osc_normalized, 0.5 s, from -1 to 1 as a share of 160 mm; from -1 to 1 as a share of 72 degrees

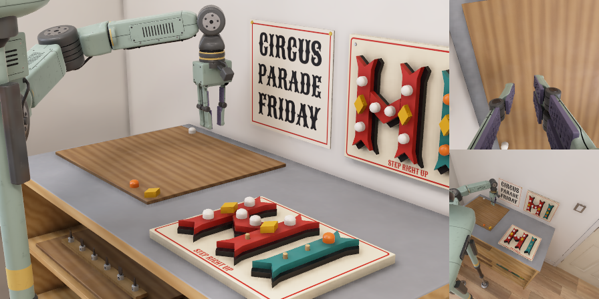R 758 -204 108, 0 -1 -100, -83 56 0, 29. Base. Camera -750 -964 556, 86 42 -30, 43 -90 -1

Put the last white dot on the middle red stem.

[0.570, 0.513, -0.011, 0.001, 0.001, -0.024, 0.52, 0.000, 0.000, 0.000]
